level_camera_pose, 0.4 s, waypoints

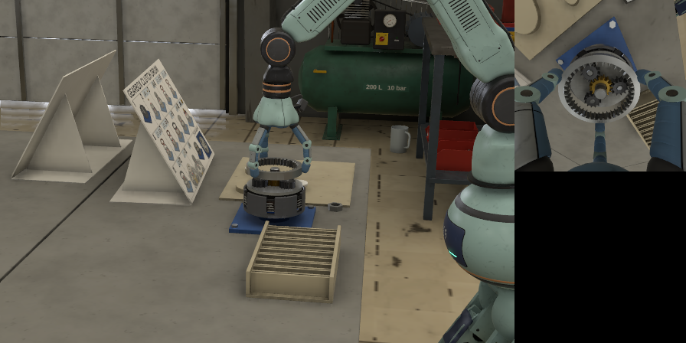R 44 520 1757, -1 100 0, 34 0 -94, 114, tips 0 -67 148, 55 31 147, -56 31 147. Base. Camera 644, 0 29 96, 100 -1 0
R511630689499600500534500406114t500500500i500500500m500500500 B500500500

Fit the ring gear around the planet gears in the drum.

R511631689499600500535500406099t500507501i486494501m514493501
